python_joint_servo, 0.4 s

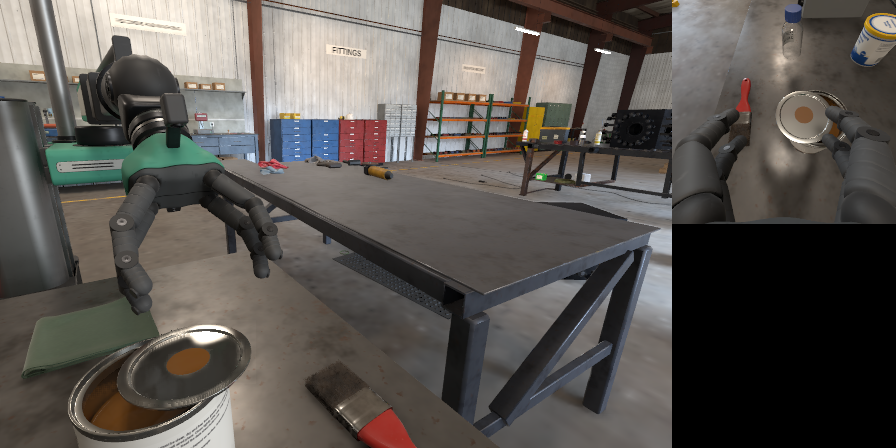R joints 87 107 146 1 -42 90, 96 -914 174, 4 -74 -67, -100 -5 -1, 97, tips 18 -58 148, 18 55 149, -18 55 149, -18 -55 149. Torso joints 889. Camera 32 -1221 307, 53 79 -29, 83 -55 1
arm.servo_j([1.522, 0.107, 0.146, 0.011, -0.738, 1.572])
arm.gripper.move(0.097)
arm.move_thumb(0.018, -0.058, 0.148)
arm.move_index(0.018, 0.055, 0.149)
arm.move_middle(-0.018, 0.055, 0.149)
arm.move_ring(-0.018, -0.055, 0.149)
torso.move(0.889)

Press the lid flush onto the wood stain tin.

arm.servo_j([1.553, 0.111, 0.150, 0.012, -0.735, 1.559])
arm.gripper.move(0.110)
arm.move_thumb(0.018, -0.063, 0.147)
arm.move_index(0.018, 0.063, 0.147)
arm.move_middle(-0.018, 0.063, 0.147)
arm.move_ring(-0.018, -0.063, 0.147)
